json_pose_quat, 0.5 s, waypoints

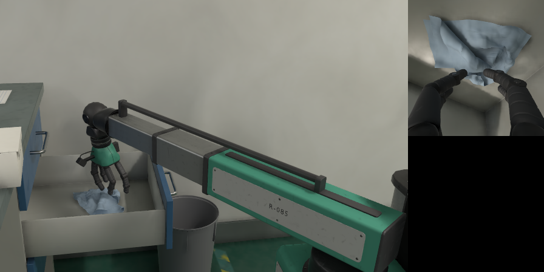R 506 -665 465, -13 -5 -99, 59 -80 -4, 28, tips 19 -23 146, 18 21 147, -18 52 148, -18 -55 147. Camera 459 675 1180, -17 -91 -38, -99 16 4
{"arm": {"position": [0.506, -0.665, 0.465], "rotation": [0.005, 0.947, 0.312, -0.071], "gripper": 0.028, "thumb": [0.019, -0.023, 0.146], "index": [0.018, 0.021, 0.147], "middle": [-0.018, 0.052, 0.148], "ring": [-0.018, -0.055, 0.147]}}

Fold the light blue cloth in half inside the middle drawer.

{"arm": {"position": [0.504, -0.665, 0.464], "rotation": [0.001, 0.928, 0.366, -0.065], "index": [0.018, 0.021, 0.146], "middle": [-0.018, 0.046, 0.147]}}
